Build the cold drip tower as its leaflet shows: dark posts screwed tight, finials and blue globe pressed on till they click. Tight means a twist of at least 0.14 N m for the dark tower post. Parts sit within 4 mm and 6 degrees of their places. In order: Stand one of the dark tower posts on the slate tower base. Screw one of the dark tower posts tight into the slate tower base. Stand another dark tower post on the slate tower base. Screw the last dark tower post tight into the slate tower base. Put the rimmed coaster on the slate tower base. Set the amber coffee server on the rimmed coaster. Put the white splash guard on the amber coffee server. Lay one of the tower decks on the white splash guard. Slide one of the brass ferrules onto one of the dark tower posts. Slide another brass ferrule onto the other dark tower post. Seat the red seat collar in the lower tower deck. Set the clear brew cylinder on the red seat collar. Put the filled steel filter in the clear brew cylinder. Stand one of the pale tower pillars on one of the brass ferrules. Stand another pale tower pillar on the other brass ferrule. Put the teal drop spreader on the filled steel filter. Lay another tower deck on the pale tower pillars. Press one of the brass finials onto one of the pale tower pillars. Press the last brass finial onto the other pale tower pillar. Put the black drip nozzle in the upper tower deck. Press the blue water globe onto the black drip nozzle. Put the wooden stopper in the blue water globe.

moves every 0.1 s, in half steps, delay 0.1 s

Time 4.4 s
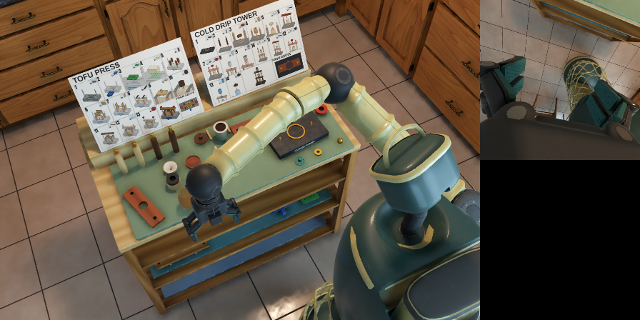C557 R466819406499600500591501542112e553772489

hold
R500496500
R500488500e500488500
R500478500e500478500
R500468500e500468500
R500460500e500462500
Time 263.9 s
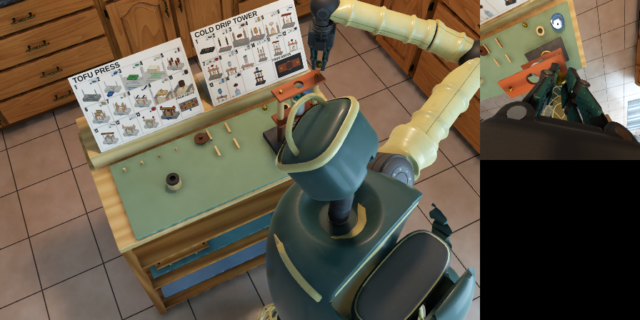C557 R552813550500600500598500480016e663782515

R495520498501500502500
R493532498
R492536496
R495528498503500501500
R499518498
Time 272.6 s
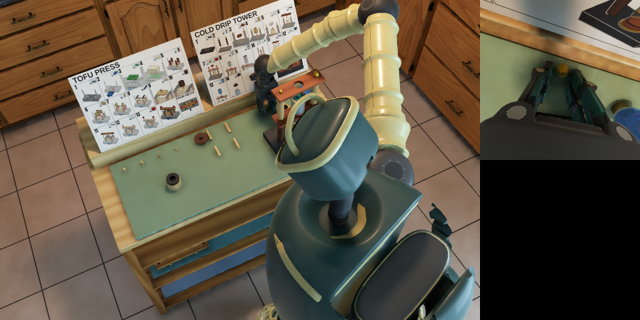C557 R508900574500600499591500542020e591760544

hold
hold
hold
R499482498
R499460498
R502430493502502499500
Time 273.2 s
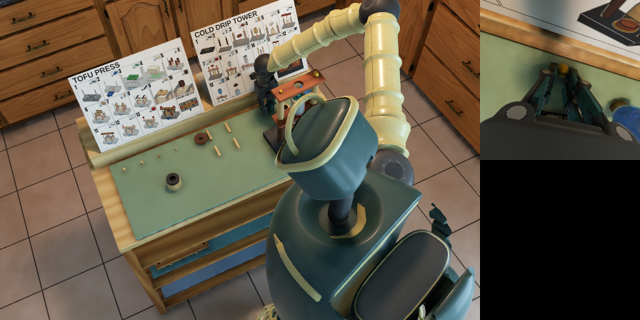C557 R508896574500600499591500542020e592757544

R502406489500504500500
R503394484500504500500e541448479
R504390482499506498500
R505392479499506498500
R506394476497508499500
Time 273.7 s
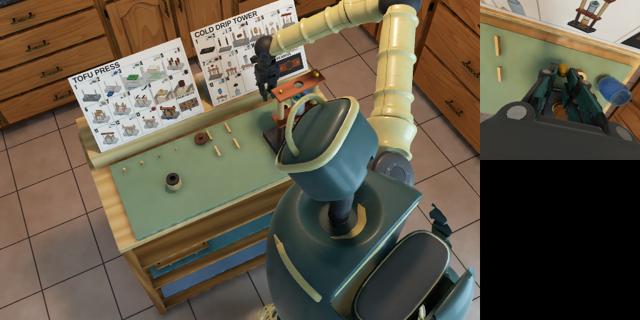C557 R509868570500600501593500537020e605744538

R507394472497508499500
R506392470499508498500
R507394468499510498500
R509396465499512498500
R509398461499512498500
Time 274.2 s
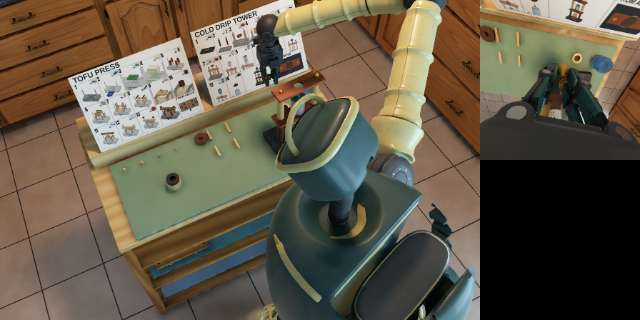C557 R512841563499600500596500529020e616736532

R510402458497512499500e534466471
R512410451497514499500
R515420441499518498500
R517432434499520498500
R517442430499522498500
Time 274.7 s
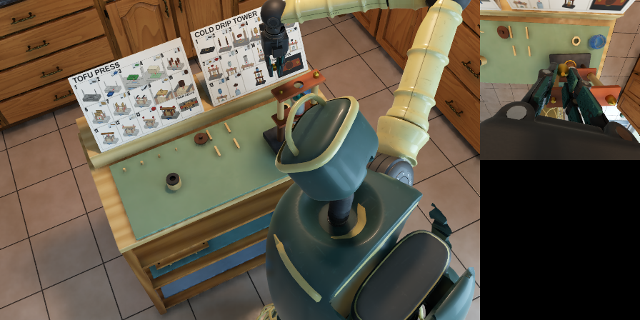C557 R516815547499600501599500513020e630728522

R517462434497522499500e532500482
R515480441497520499500e535530496
R514500450497516499500e531552508
R512514462499512498500e522552513
R507510472499510498500e517540511
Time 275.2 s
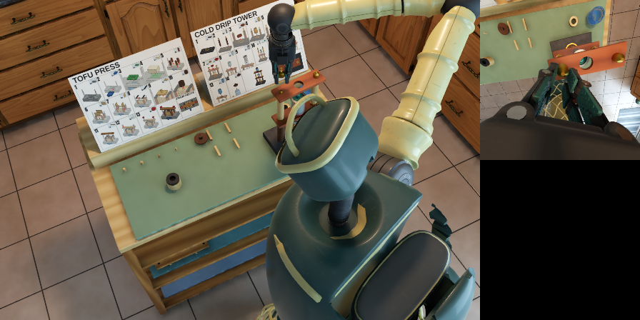C557 R520811533500600500600500496020e638736521

R505500477e510526505
R502500487500502500500e506520504
R500506494e505520507
R499506498
hold
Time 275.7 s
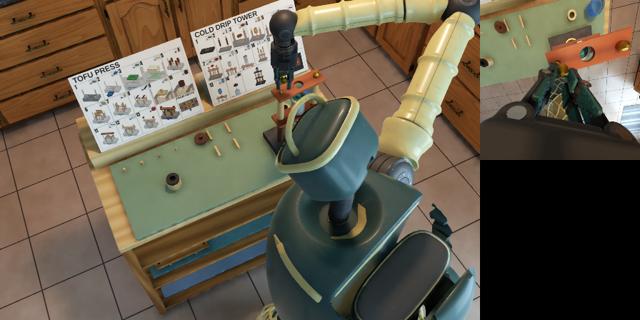C557 R521812530500600500600500494020e640741523

hold
hold
hold
hold
hold
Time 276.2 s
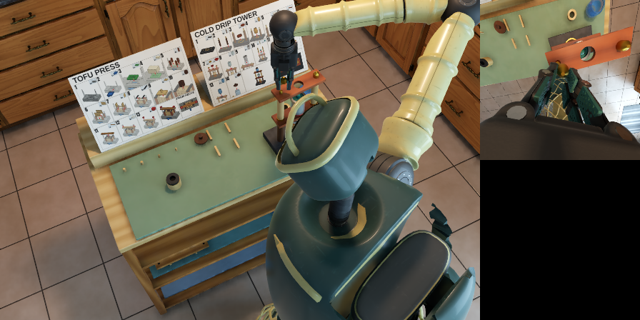C557 R521812530500600500600500494020e640741523

hold
hold
hold
R495510498
R490522495501500502500
R488532496
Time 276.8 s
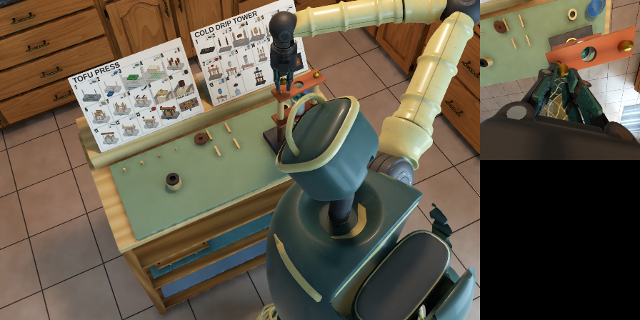C557 R520815529500600500600500494020e639741523

R490534497
R495530498
R497520497
R499512498
R499510498
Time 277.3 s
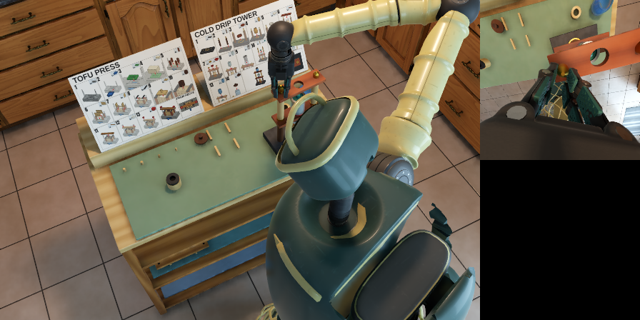C557 R519822529500600500600500494020e637742525

R499510498
R499510498
R499506498
hold
hold
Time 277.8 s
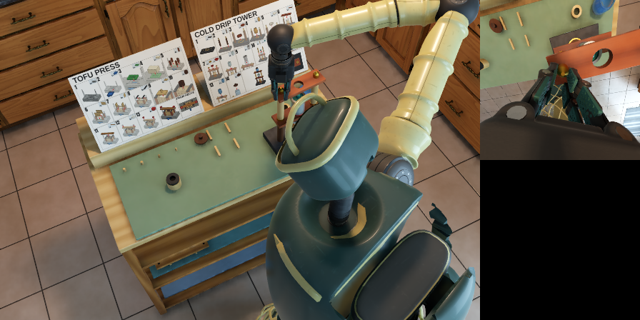C557 R519824529499600500600501494020e637742525

R499506498
R500512500
R500516500
R500522500
hold
R500520500
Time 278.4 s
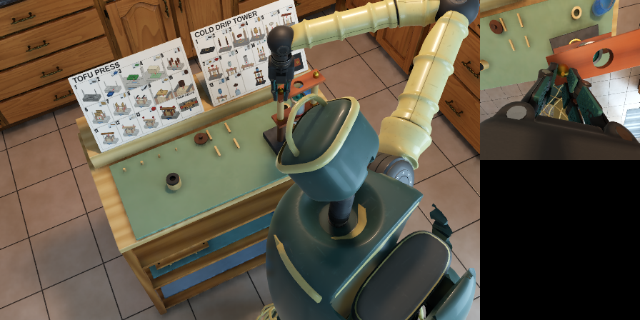C557 R519825529499600502600501494020e636742525

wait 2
R500510500
R500504500
R500498500
R499494498
R499492498
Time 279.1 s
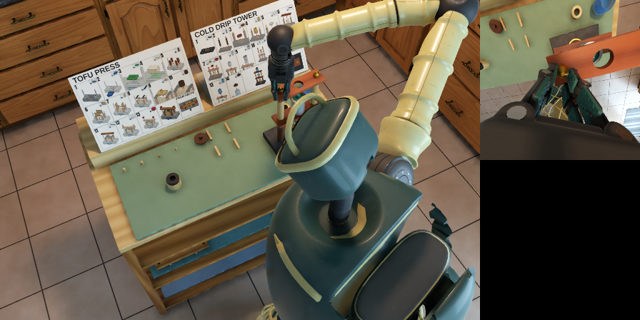C557 R519825529499600500600501494020e637742525

R499492498
hold
R499496498
hold
hold
R499502498
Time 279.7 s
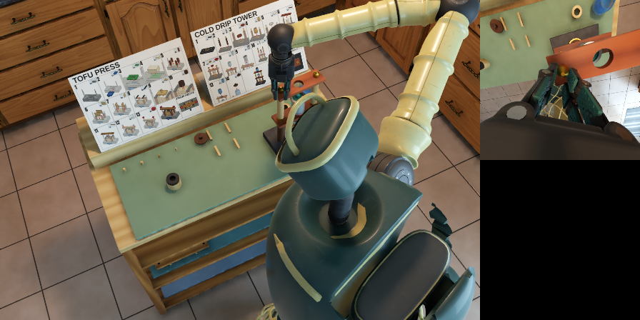C557 R519824529499600500600501494020e637742525

R499508498500502500510
hold
hold
hold
R499496498
R497482499
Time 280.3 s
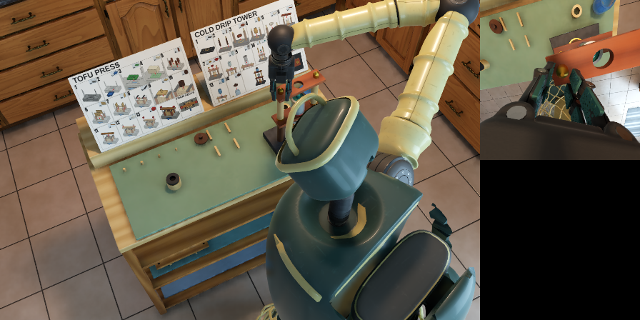C557 R519825529499600500600501493030e637743525

R494468496500500500503
R481456490
R463454486500500500505
R445468482500502500500
R432492477499502498504
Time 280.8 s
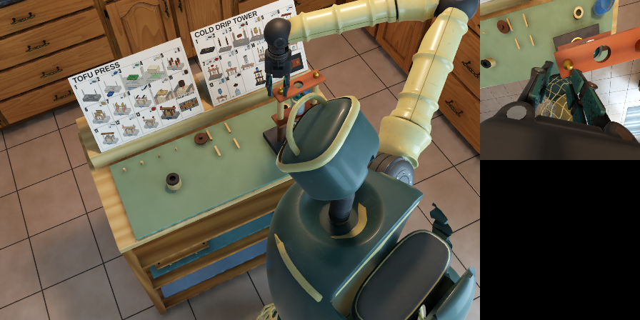C557 R513815527499600500600501493037e630733525

R424522472499502498500
R419544470500504500505
R417556470
R415560471501502502504
R415560469
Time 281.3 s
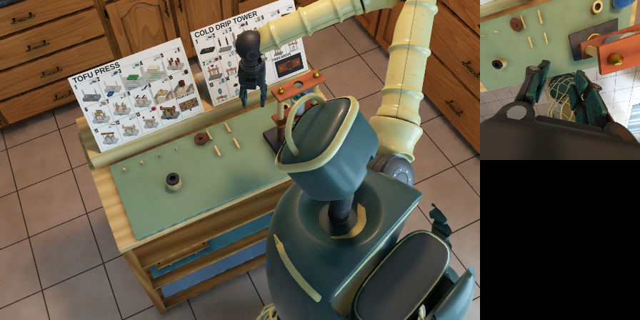C557 R492824519501600500600500490049e599722530

R414560467499502503505
R414560467499504503500
R415560471501504502505
R415560469
R415560469499502503504
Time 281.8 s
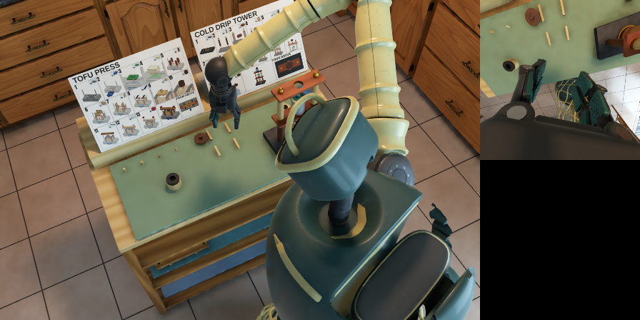C557 R468841510501600500599499487061e566723532

R415560469499504503500
R415560469
R415560471501502502500
R415560471501504502500
R415560469
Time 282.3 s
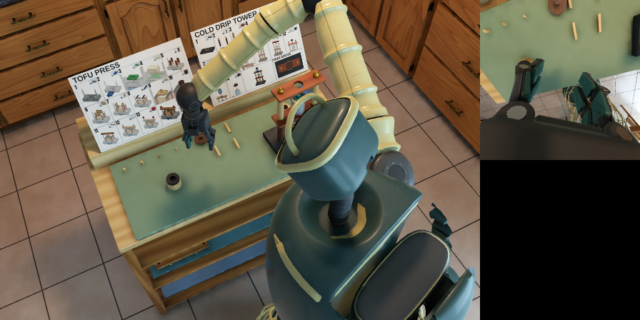C557 R444857502501600500599499485065e535732530

R415560469501502502500
R418560472501504502500
R422560473
R444558480
R466554489
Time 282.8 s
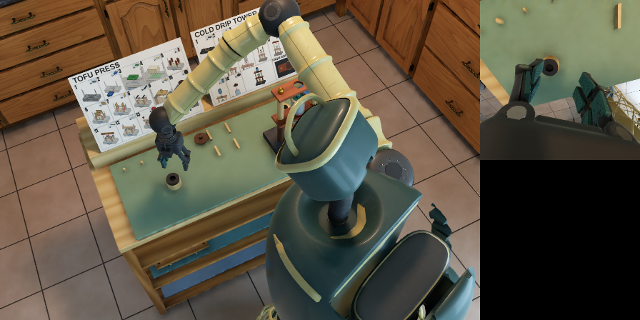C557 R422874493501600500598499482065e512746524

R486540497
R496526501
R501514502
R502508499
hold
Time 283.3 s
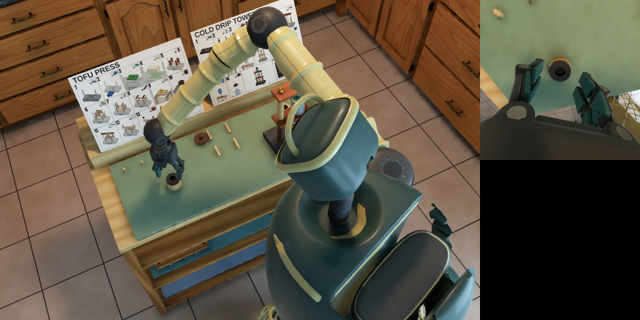C557 R419882492500600500598500482065e508751523

hold
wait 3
R501500502
hold
hold
hold
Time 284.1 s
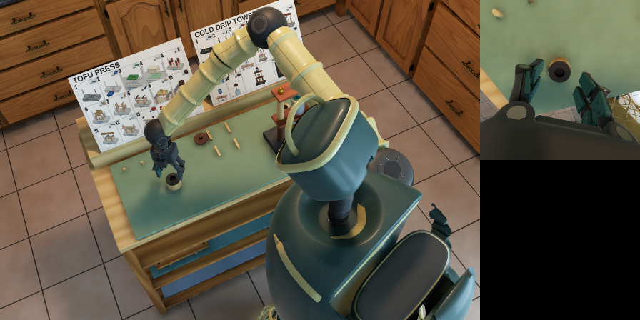C557 R419883493500600500598500482065e509751523

R499512498
R501526497
R501534497
R499534498500502500500
R499526498
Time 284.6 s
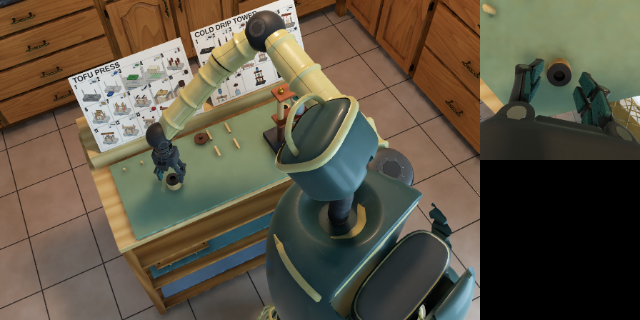C557 R419889492500600500598500482065e506755523

R498516501
R500508500
R502506499
hold
hold
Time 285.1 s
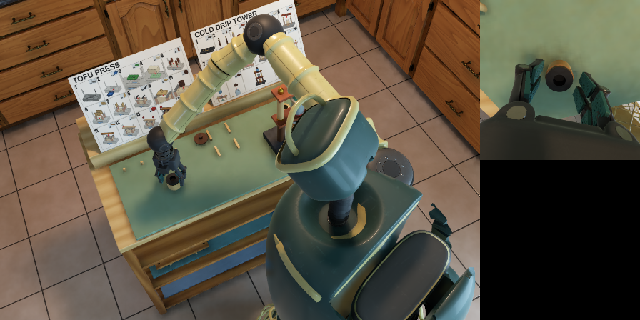C557 R419892492500600500598500481065e506757523

R499500498500500500474
hold
hold
R500500500
hold
R500498500500500500493
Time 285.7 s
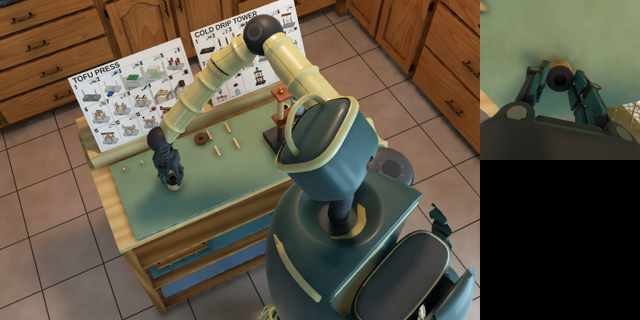C557 R419892492500600500598500481044e506757523

hold
hold
R500500500
R500498500e497496497
R500486500e501488497
R500470500e506480498
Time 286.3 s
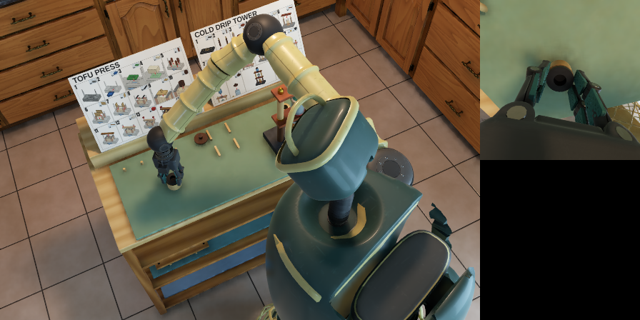C557 R419892492500600500598500482044e506756523

R500458500
R502450499
R512438504
R524428508
R537428514
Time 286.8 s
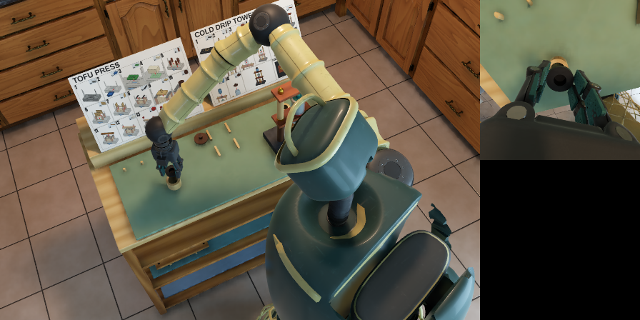C557 R422876493499600500598501481044e513745524

R547434517
R555440523
R563440528
R572440529e584454515
R579440531
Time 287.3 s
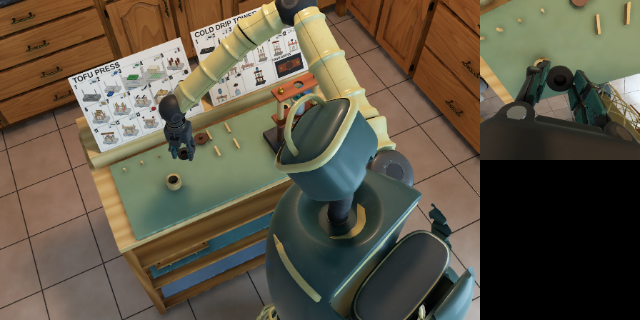C557 R438858500499600500598501481044e533733529

R582438534
R582440534
R582440534
R580440533
R580440533
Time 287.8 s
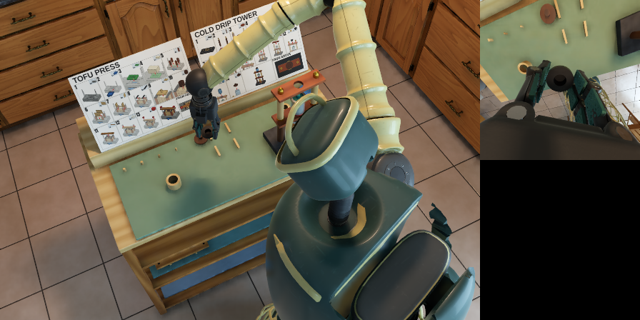C557 R461841510499600500598501481044e563724532

R582440534
R582440534499502498500
R582440532
R582440532
R580440533
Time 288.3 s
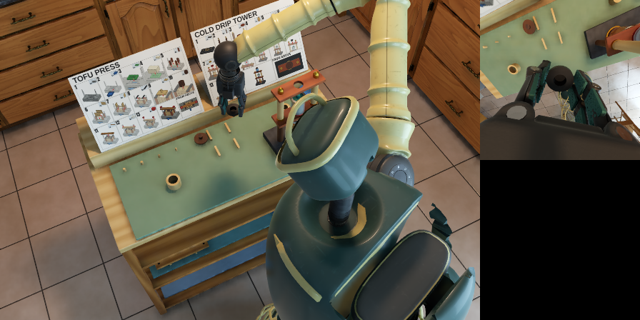C557 R483824519499600500598501480044e595723531

R582440534
R580440533
R575446532
R572456529
R567470527
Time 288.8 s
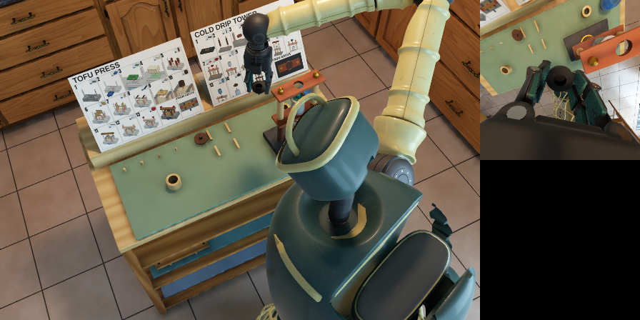C557 R505809528499600499598501480044e624729526

R564484526
R570494530
R575498531501502497500
R568504529e565578492
R555506523e549576495
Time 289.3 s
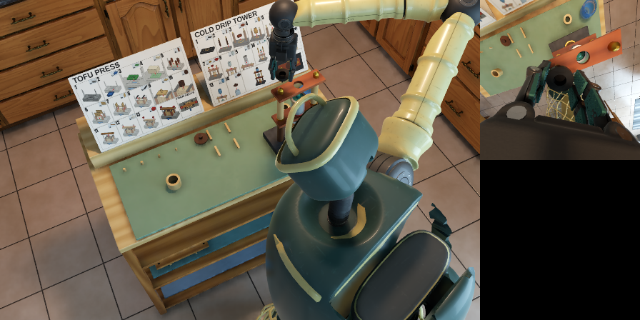C557 R524807536499600500598501480044e643746522

R546512522
R540514517
R532510512
R522508509e516534496
R512508504e509532501
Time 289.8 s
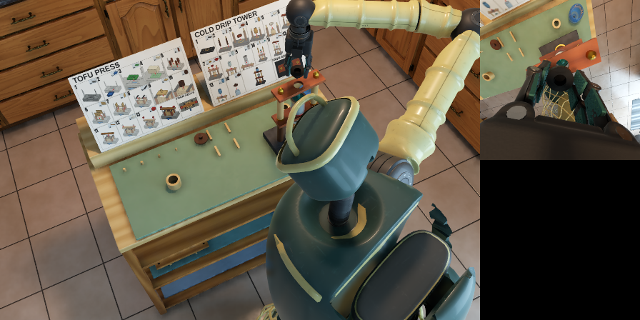C557 R534810541500600500598500480044e652760520

R503508501e503520503
R500504500
R499502498
hold
hold
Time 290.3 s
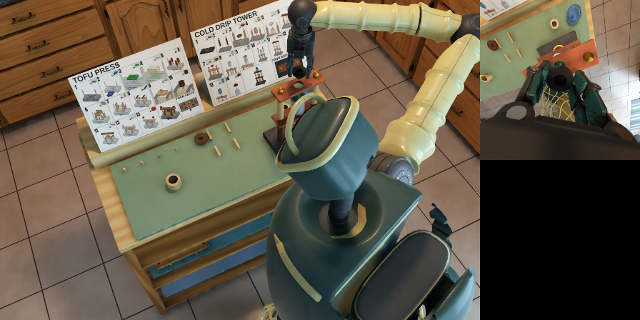C557 R535812541500600500598500479044e653763521

hold
hold
hold
R497498497
hold
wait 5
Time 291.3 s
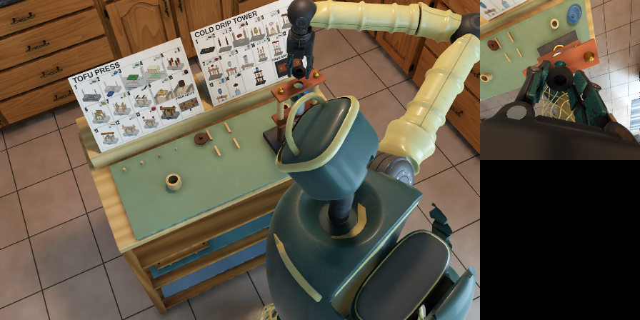C557 R534811541500600500598500479044e652762521

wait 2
R499510498
R499522498501500502500
R501532497
R501536497
R499530498503500501500
